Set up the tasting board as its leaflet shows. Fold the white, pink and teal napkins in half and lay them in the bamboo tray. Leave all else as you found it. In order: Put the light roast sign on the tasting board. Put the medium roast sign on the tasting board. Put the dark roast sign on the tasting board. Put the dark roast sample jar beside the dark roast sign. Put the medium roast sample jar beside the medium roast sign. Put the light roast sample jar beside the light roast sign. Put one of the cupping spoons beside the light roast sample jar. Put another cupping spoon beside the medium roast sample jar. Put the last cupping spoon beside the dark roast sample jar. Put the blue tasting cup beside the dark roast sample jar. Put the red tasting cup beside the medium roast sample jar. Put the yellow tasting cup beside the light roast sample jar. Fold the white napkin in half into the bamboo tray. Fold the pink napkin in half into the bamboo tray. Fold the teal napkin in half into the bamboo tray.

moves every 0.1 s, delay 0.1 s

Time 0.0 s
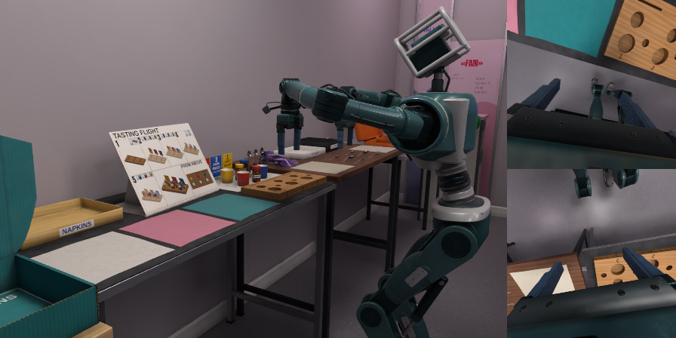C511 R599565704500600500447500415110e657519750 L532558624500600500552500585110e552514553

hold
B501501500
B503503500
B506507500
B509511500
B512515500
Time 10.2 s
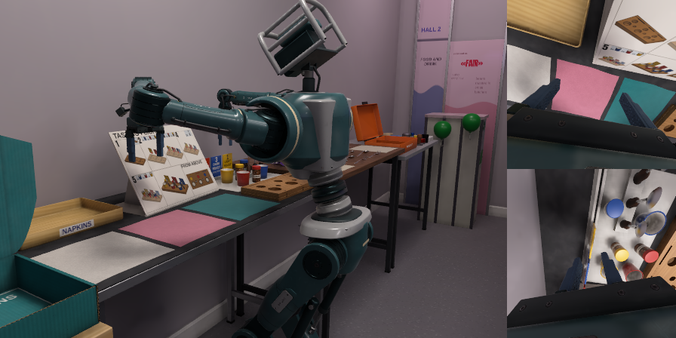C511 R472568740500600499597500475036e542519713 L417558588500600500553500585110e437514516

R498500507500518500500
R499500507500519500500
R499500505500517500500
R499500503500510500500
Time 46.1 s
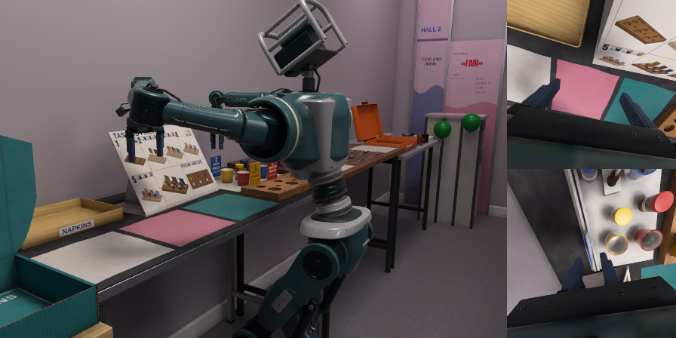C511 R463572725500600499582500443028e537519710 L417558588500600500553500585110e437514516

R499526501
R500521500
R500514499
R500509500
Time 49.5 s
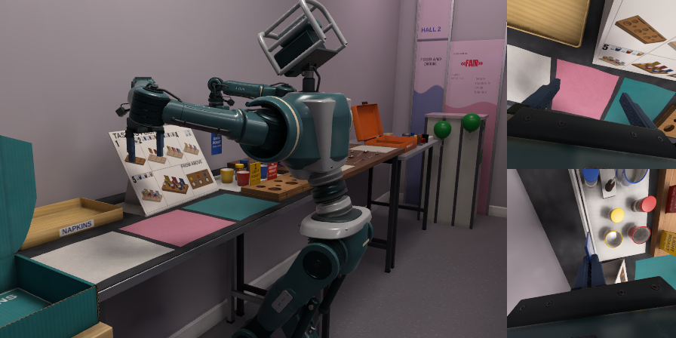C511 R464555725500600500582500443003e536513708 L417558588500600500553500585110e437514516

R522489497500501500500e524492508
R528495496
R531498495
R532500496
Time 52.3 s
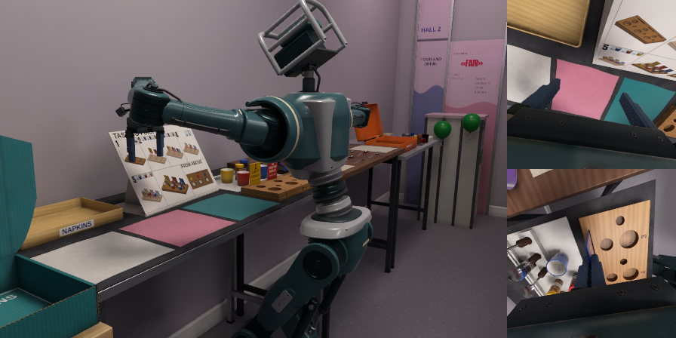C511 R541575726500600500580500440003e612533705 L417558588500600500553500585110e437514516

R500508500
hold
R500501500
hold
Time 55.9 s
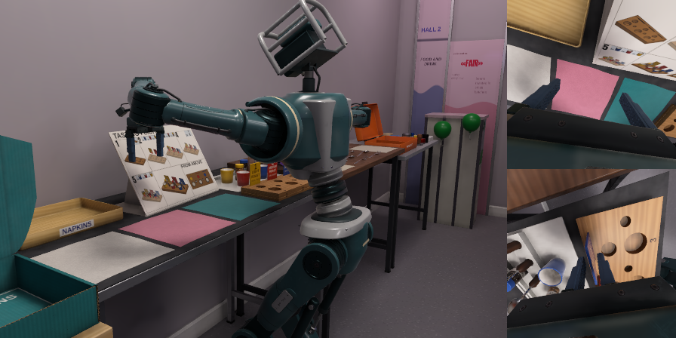C511 R541584726500600500580500440022e613533704 L417558588500600500553500585110e437514516

hold
R500497500
R500494500
R500488500
R500482500500500500503
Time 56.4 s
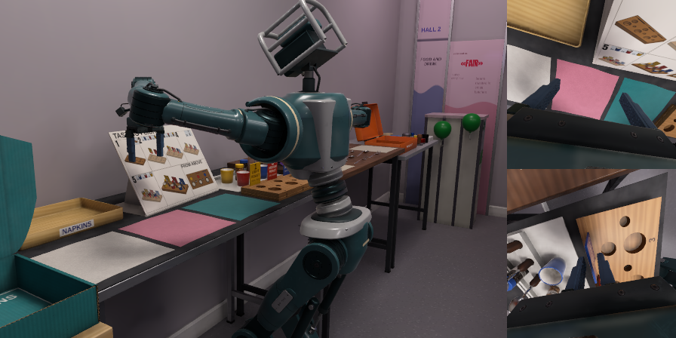C511 R541583726500600500580500440022e613533704 L417558588500600500553500585110e437514516

R500477500
R499473500500500500503
R496475502500497500500
R493481504500494500500
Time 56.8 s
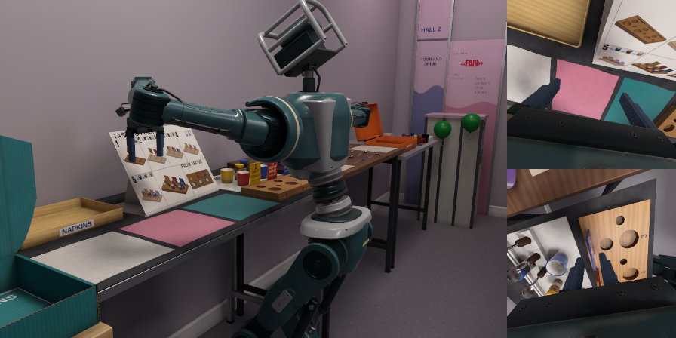C511 R541573726500600500580500440028e612532705 L417558588500600500553500585110e437514516

R487489507500489500500
R482496510500485500504
R479500511500483500500
R479501510501483500500
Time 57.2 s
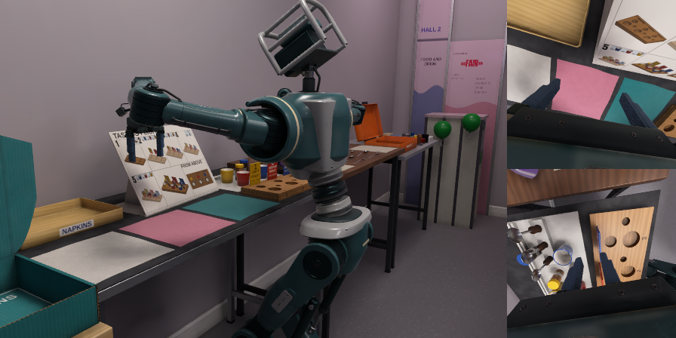C511 R536567729500600500588500453032e606530708 L417558588500600500553500585110e437514516

R480500510501483500500e481491507
R480500511500482500504e482489506
R480500511500482501500
R479500511500483501500
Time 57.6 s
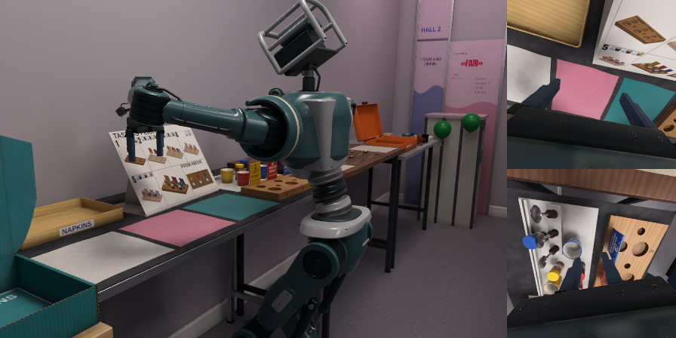C511 R527567734500600500598500478036e597526712 L417558588500600500553500585110e437514516

R479500511500483500500
R480500511501483500503
R480500511501483500500
R480500511500483500500
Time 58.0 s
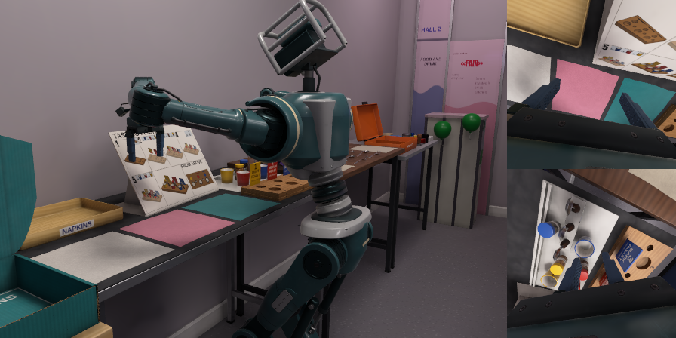C511 R518567739500600500600500505039e588523715 L417558588500600500553500585110e437514516

R479500511500482501500
R479500511501483501504
R479500511501483500500
R479500511500483500500
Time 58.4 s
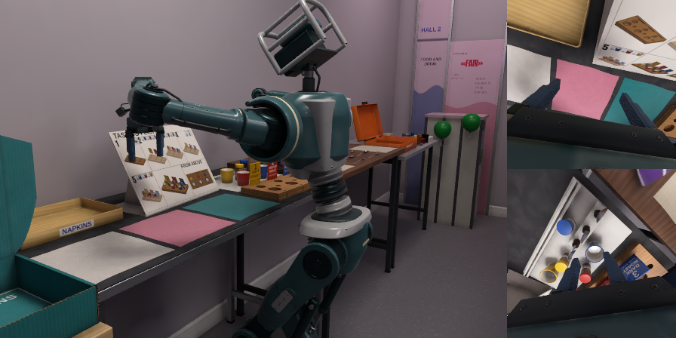C511 R509567744500600500595500531043e579521717 L417558588500600500553500585110e437514516

R480500511500483500500e476494500
R480500511501483501504e478493499
R479499511501482501500
R480501510500483500500
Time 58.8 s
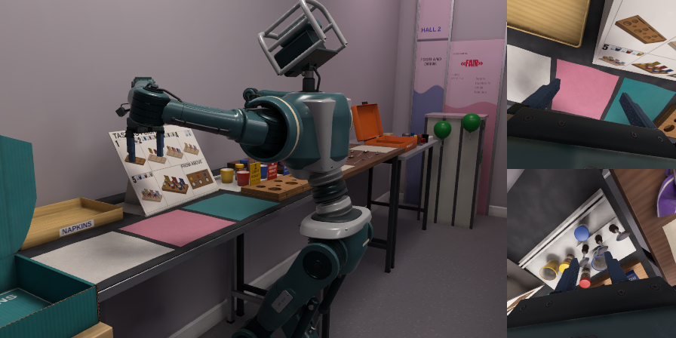C511 R500567749500600500584500555047e568519717 L417558588500600500553500585110e437514516

R484507508500487500500
R489512506501491500500
R495516503501495500500
R498517501
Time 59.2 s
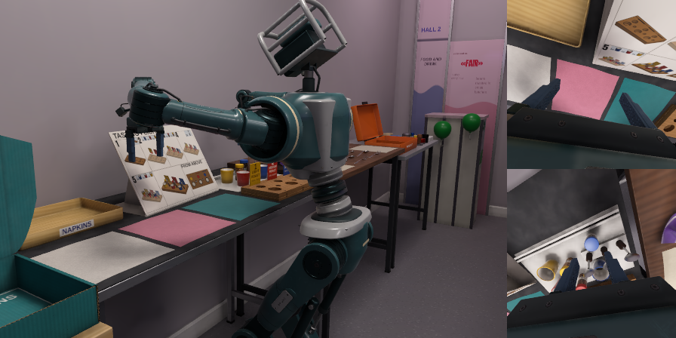C511 R493570752500600500571500571047e559519717 L417558588500600500553500585110e437514516

R500513500
R500508500
hold
hold
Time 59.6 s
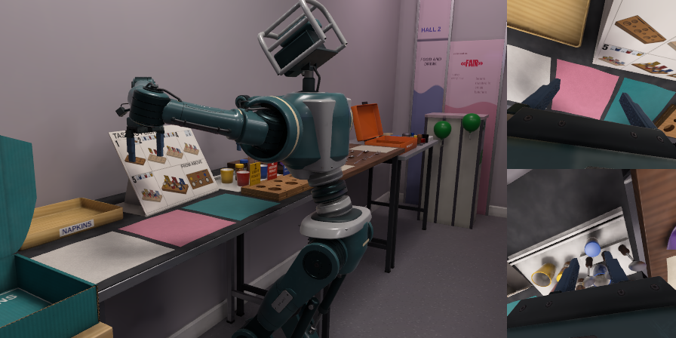C511 R492576753500600500570500572047e558521717 L417558588500600500553500585110e437514516

hold
R500502500
R501505501
R501509501
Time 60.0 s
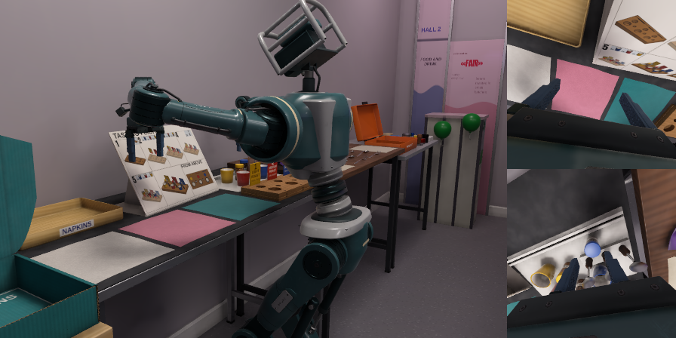C511 R492577753500600500570500572047e559522717 L417558588500600500553500585110e437514516

R501512501
R500515500
R500517500
R500517500
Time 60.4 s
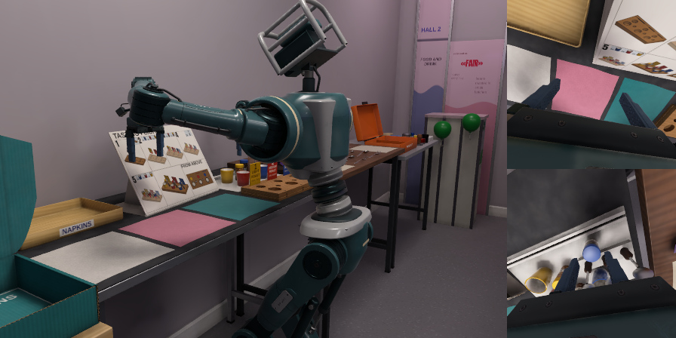C511 R493582753500600500570500572047e559523717 L417558588500600500553500585110e437514516

R501516500
R500515500
R500514500
R500510500
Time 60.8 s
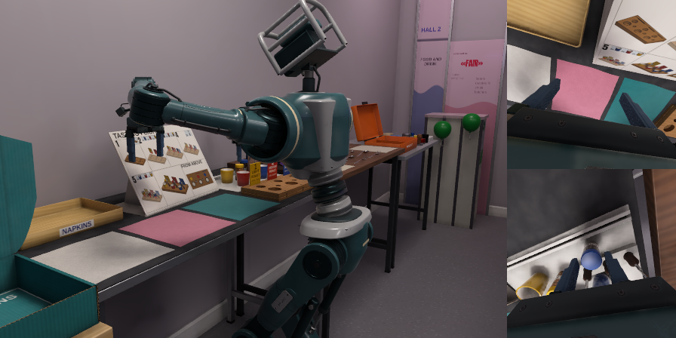C511 R493589753500600500570500572047e559526717 L417558588500600500553500585110e437514516

R500506500
R500503500
hold
hold
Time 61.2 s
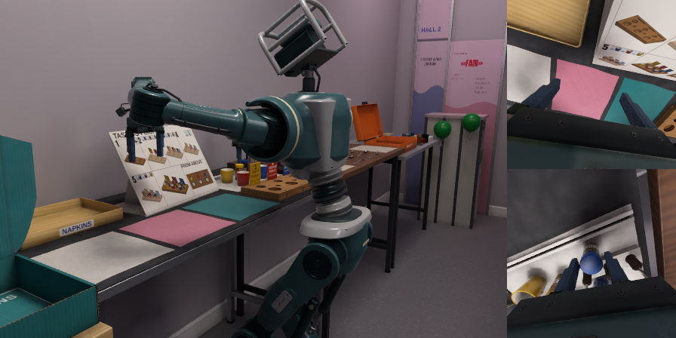C511 R493592753500600500570500572047e558527717 L417558588500600500553500585110e437514516

R500500500499500500496
hold
R500500500500500500496
hold
R500499500500500500496
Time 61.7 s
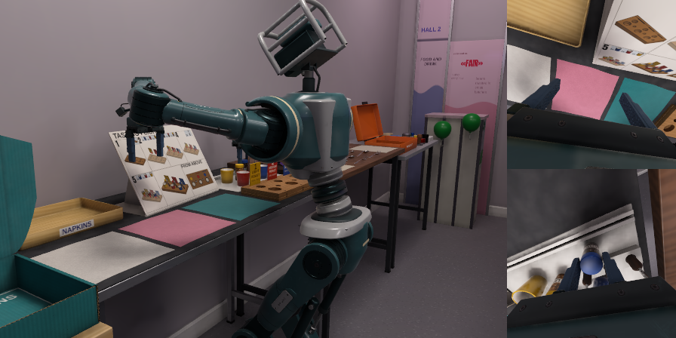C511 R493592753500600500570500572040e558528717 L417558588500600500553500585110e437514516

hold
R500500500500500500496
hold
R500500500500500500496
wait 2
R500497500
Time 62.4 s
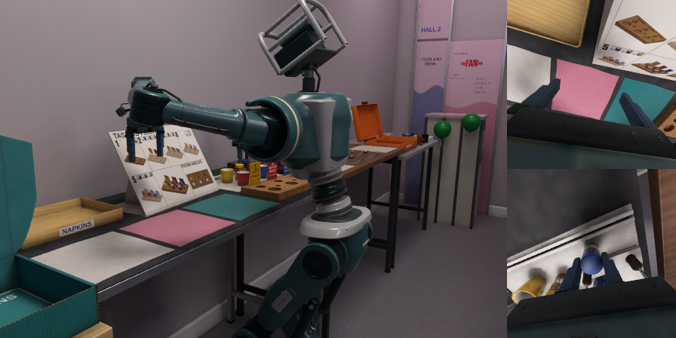C511 R493592753500600500570500572036e558528717 L417558588500600500553500585110e437514516

R500493500
R500487500
R500482500
R500475500
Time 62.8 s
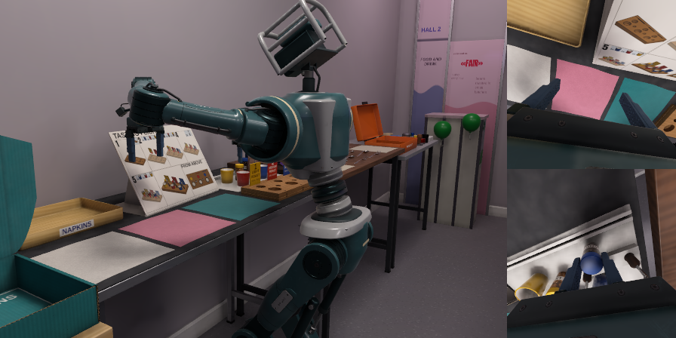C511 R493589753500600500570500572036e558527717 L417558588500600500553500585110e437514516

R500469500
R500467500
R499467500
R499467500500500500500
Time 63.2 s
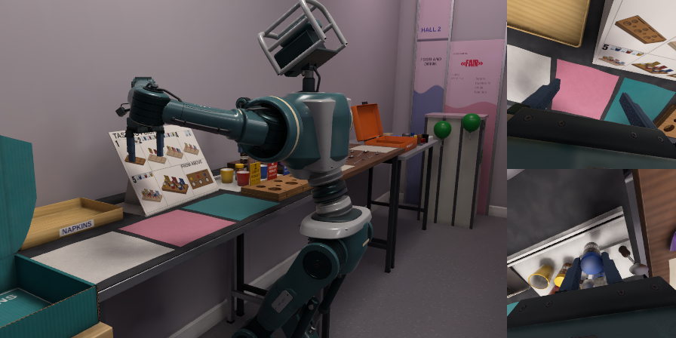C511 R493576753500600500570500572036e559522717 L417558588500600500553500585110e437514516

R500467500
R501468499
R503471498e500485497
R509478494500502500500
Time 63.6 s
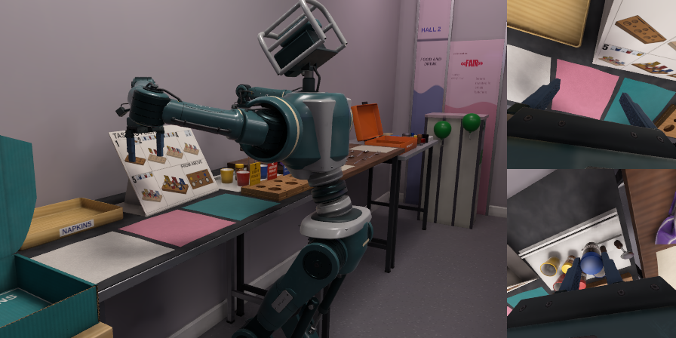C511 R493562753499600500570501572036e558517716 L417558588500600500553500585110e437514516

R516487489500503500500
R523495486500504500500
R527499483500506500500
R528501482499506500500
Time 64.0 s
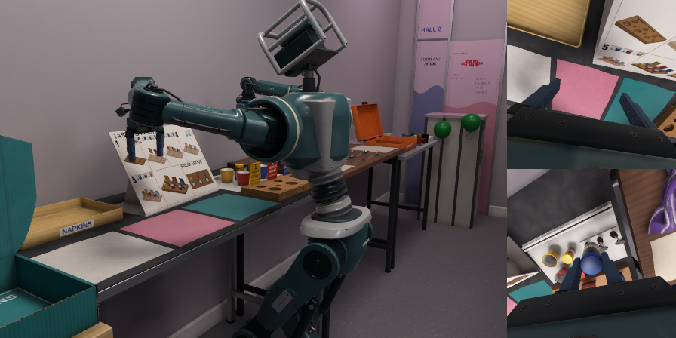C511 R499555749499600501573500569036e566514716 L417558588500600500553500585110e437514516

R529501482499506500500
R529501482499506499500
R528501482500505499500
R528501482500505500500
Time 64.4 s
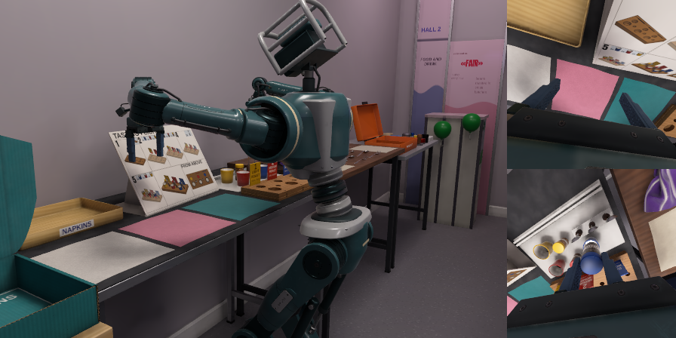C511 R512556740499600500579500562036e581518716 L417558588500600500553500585110e437514516

R528501482499506500500
R528501482499506500500
R528501482500505499500
R528502482500505499500
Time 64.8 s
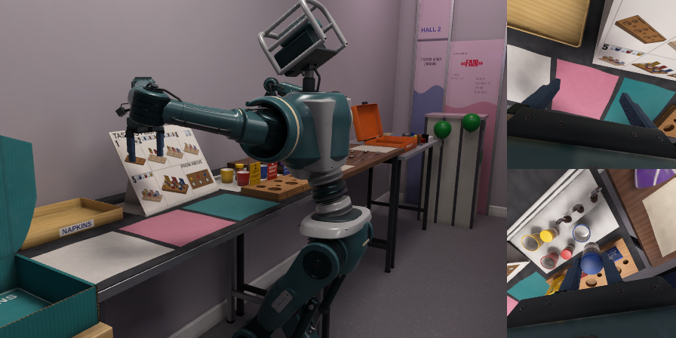C511 R524556732499600500584501555036e594523713 L417558588500600500553500585110e437514516

R528502482499506500500
R528501482499506500500
R528501482500505500500
R526502483500505499500
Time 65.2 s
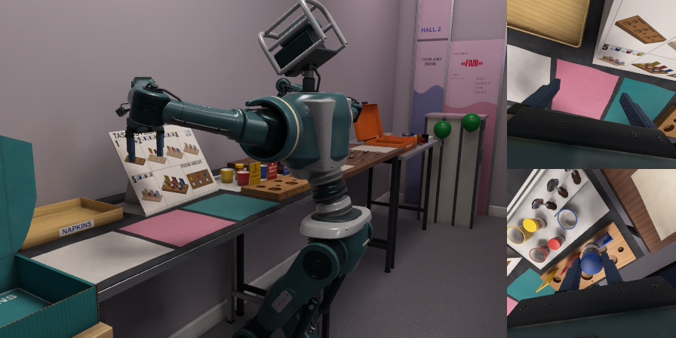C511 R536557724499600501588500547036e605529709 L417558588500600500553500585110e437514516

R524505485499505499500
R517513489499504500500e516516488
R511522493
R504528497
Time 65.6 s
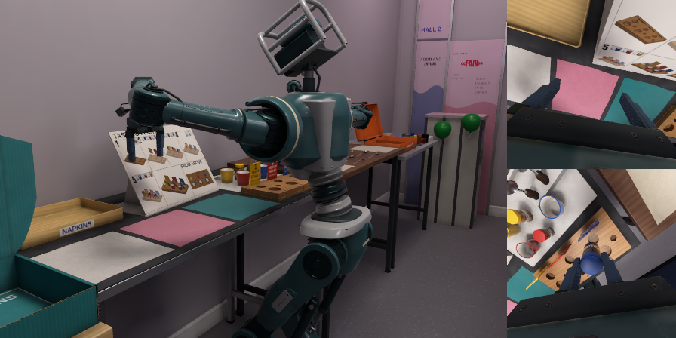C511 R546560717499600500591500541036e614535703 L417558588500600500553500585110e437514516

R501531500
R500532500
R500530500
R499526500
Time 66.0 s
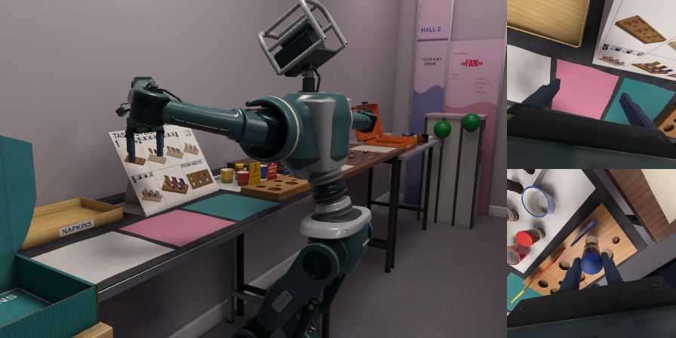C511 R547573717500600500591500541036e618538700 L417558588500600500553500585110e437514516

R499521500
R500514500
R500508500
hold
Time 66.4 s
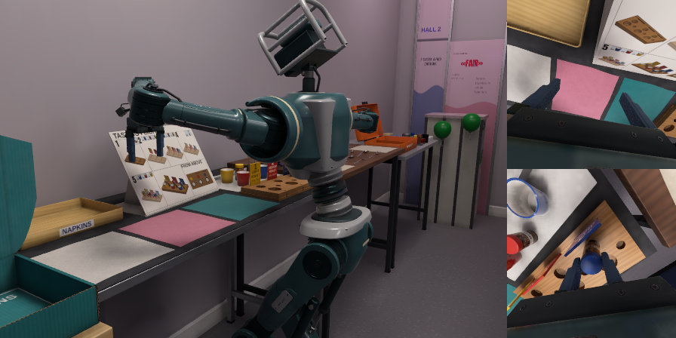C511 R547583717500600500591500541036e619538699 L417558588500600500553500585110e437514516

R500501500
hold
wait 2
R501501501
R501502501
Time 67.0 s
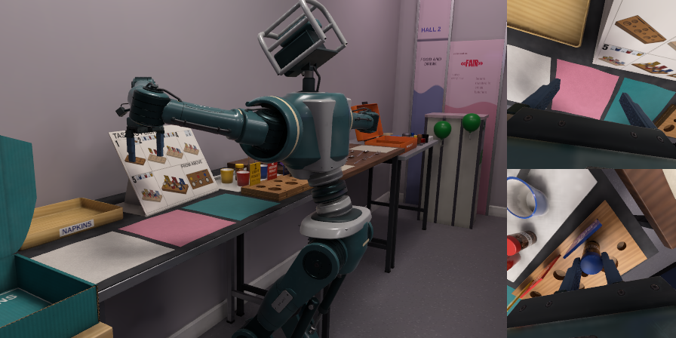C511 R547584717500600500591500541036e619538699 L417558588500600500553500585110e437514516

R500503500
R500504500
R500505500
R500504500
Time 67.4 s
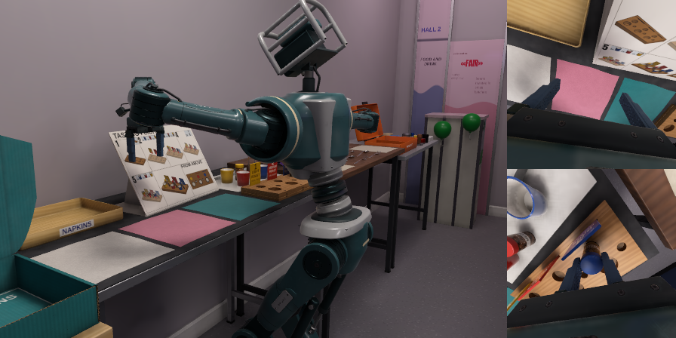C511 R547585717500600500591500541036e620538698 L417558588500600500553500585110e437514516

R500503500
hold
hold
hold
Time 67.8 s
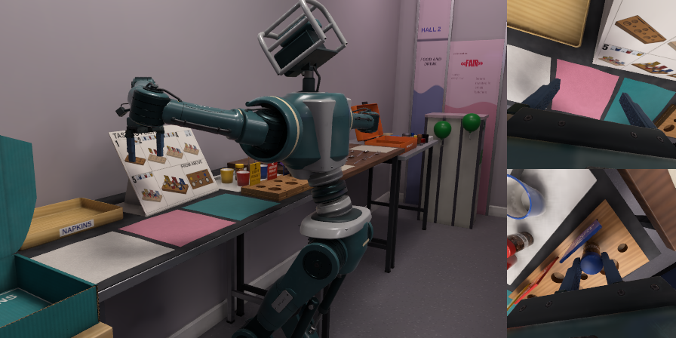C511 R547587717500600500591500541036e620538698 L417558588500600500553500585110e437514516

R500502500
R500504500
R500505500
R500506500
R500505500e499503500
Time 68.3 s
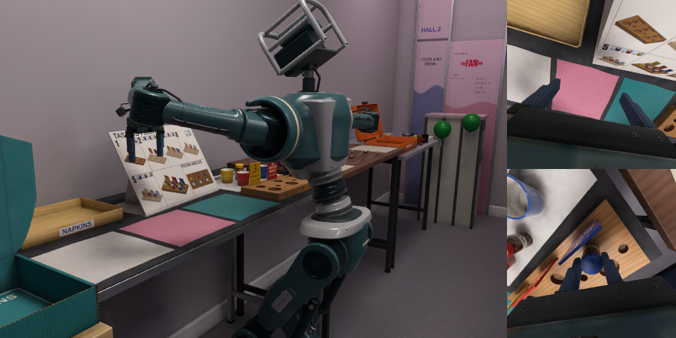C511 R547588717500600500591500541036e620538698 L417558588500600500553500585110e437514516

R500504500
hold
hold
hold
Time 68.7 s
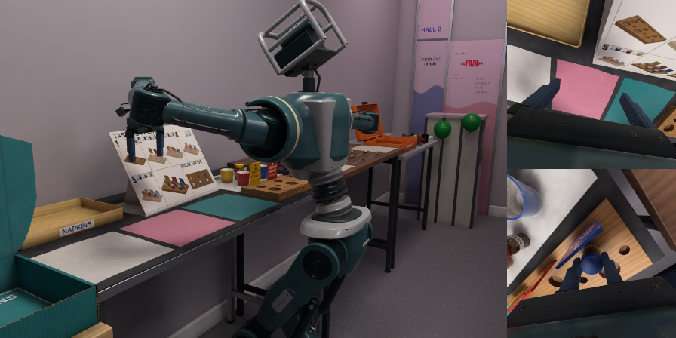C511 R547590717500600500591500541036e620539698 L417558588500600500553500585110e437514516

R500500500
R500501500
R500502500
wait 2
R500501500500500500510
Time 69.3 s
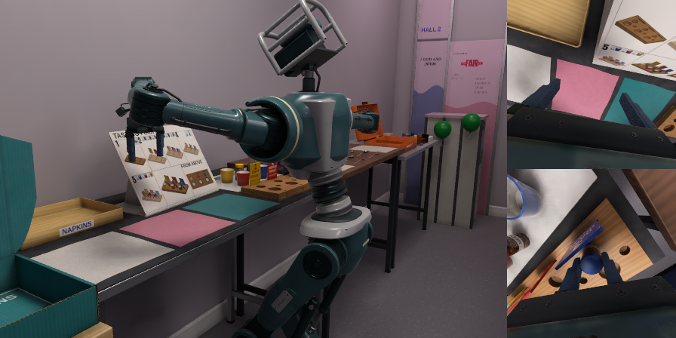C511 R547590717500600500591500541036e620539698 L417558588500600500553500585110e437514516

hold
hold
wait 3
R500497500
R500494500
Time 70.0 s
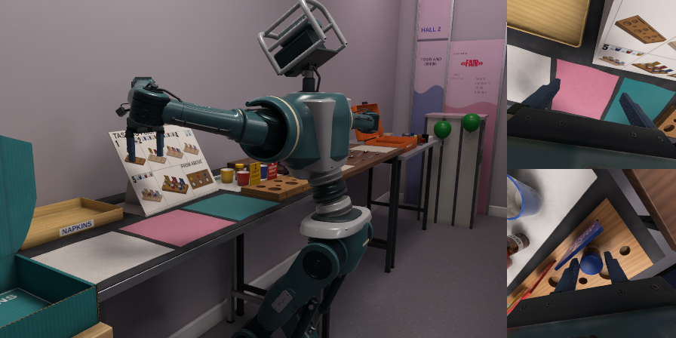C511 R547590717500600500591500541046e620539698 L417558588500600500553500585110e437514516

R500489500
R500483500
R499477500
R499474500
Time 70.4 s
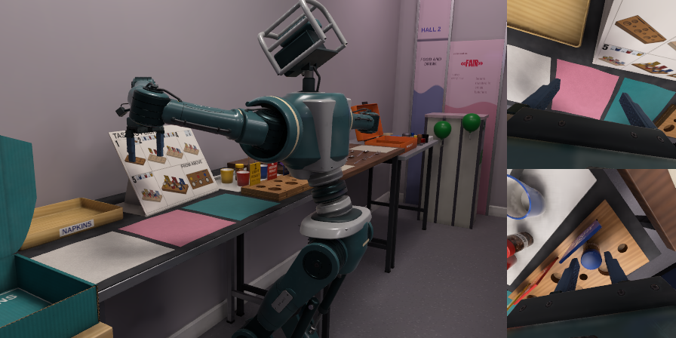C511 R547586717499600500591500541046e620538698 L417558588500600500553500585110e437514516

R499472500
R498473500
R491480499
R484486498
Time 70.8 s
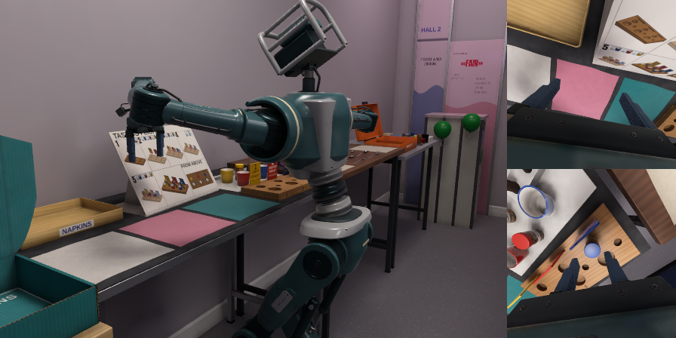C511 R547574717499600500591500541046e618537700 L417558588500600500553500585110e437514516

R477493498500499499500
R473498497500498500500
R471500497500498500500
R470500497500499500503
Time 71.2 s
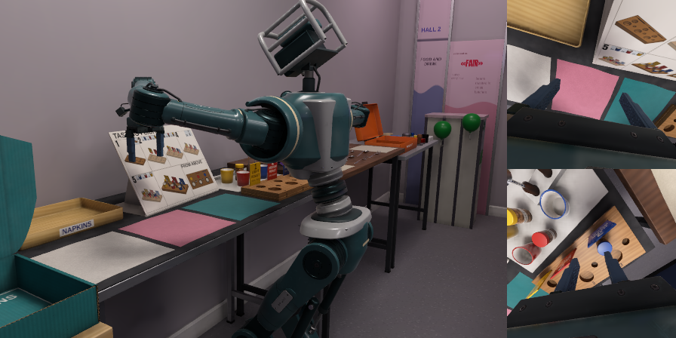C511 R537570716500600500591500542046e610532706 L417558588500600500553500585110e437514516

R469500497500499500500
R470500497500498500500
R470500497e473485509
R470500497500499500500
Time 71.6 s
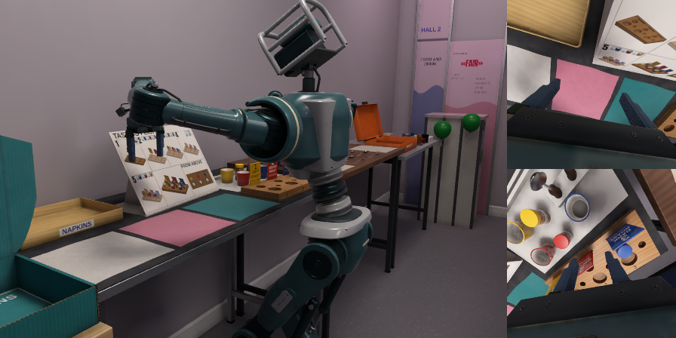C511 R524570715500600500590499544049e598526712 L417558588500600500553500585110e437514516

R470500497500499501500
R472503497500498501500
R478507498
R483513498500499500500
